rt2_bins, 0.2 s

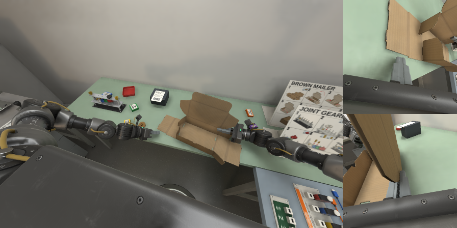R 556 -145 64, 16 95 -27, 99 -17 -3, 3. L 441 217 21, 51 -62 -60, -28 -78 56, 0. Base. Camera 121 23 662, 60 19 -78, 30 -95 0

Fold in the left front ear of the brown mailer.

0 128 126 131 136 127 128 255 128 128 128 128 128 128 255 128 128 128
